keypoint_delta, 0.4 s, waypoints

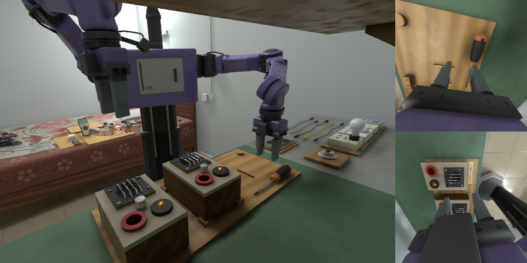R -185 87 430, 0 100 0, -76 0 65, 54. L 222 291 607, 0 100 0, 63 0 -78, 46. Camera 1184, -1 32 95, 100 4 0

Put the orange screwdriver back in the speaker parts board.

done
